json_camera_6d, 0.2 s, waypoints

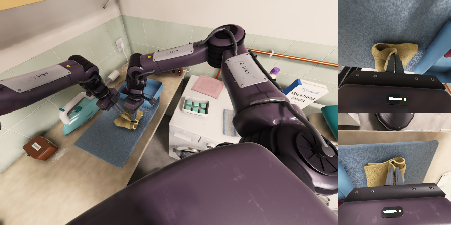R -188 27 598, -26 77 58, -26 53 -81, 4. L -266 -8 624, 31 60 74, 30 -80 52, 3. Base. Camera 1491, 0 -57 -82
{"right": {"position": [-0.188, 0.027, 0.598], "rotation": [0.931, 0.359, -0.063, -0.257, 0.525, -0.811], "gripper": 0.004}, "left": {"position": [-0.266, -0.008, 0.624], "rotation": [-0.901, -0.058, 0.430, 0.300, -0.799, 0.521], "gripper": 0.003}, "base": [0.000, 0.000, 0.000]}

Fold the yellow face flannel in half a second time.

{"right": {"position": [-0.183, 0.023, 0.615], "rotation": [0.930, 0.361, -0.069, -0.254, 0.494, -0.832], "gripper": 0.000}, "left": {"position": [-0.261, -0.016, 0.642], "rotation": [-0.904, -0.063, 0.424, 0.292, -0.814, 0.503], "gripper": 0.001}, "base": [0.000, 0.000, 0.000]}
